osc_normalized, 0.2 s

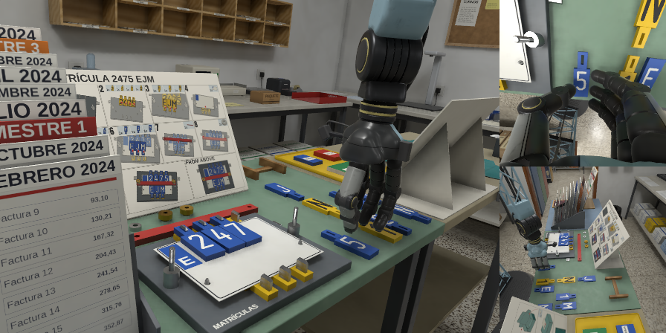R 556 -3 61, 0 0 -100, 30 -95 0, 24, tips 0 -24 176, 30 22 178, 0 23 178, -30 23 178. Base. Camera 97 511 335, 82 -49 -29, -49 -87 9

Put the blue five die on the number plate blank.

[-0.006, 0.000, -0.047, 0.000, 0.000, 0.000, 0.69, 0.000, 0.000, 0.000, 0.000, 0.000, 0.000, 0.000, 0.000, 0.000, 0.000, 0.000, 0.000, 0.000, 0.000, 0.000]
